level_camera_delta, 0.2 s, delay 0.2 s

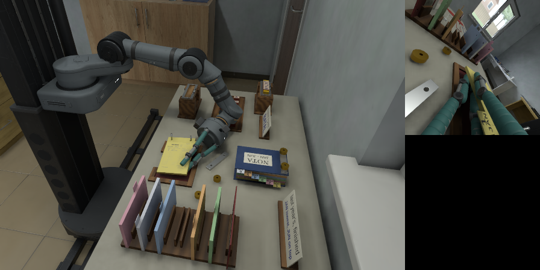R -49 626 631, -57 18 -80, -13 -98 -13, 14. Base. Camera 655, 1 62 78, 100 -2 0

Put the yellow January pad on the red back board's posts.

R500500500500500500515 B500500500
